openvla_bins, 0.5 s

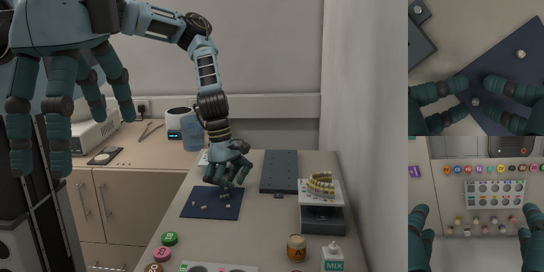R -118 -4 355, 8 93 36, 23 -37 90, 112, tips 19 -66 131, 19 66 131, -19 66 131, -19 -66 131. L 72 136 943, 22 96 19, -75 29 -59, 14, tips 19 15 110, 19 -15 109, -19 -16 109, -19 16 109. Base. Camera 489, -8 -93 -36

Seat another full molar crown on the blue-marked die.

128 128 128 128 128 128 255 128 128 128 128 128 128 128 128 128 128 128 128 129 131 130 128 126 128 32 128 128 128 128 128 128 128 128 128 128 128 128 128 128 128
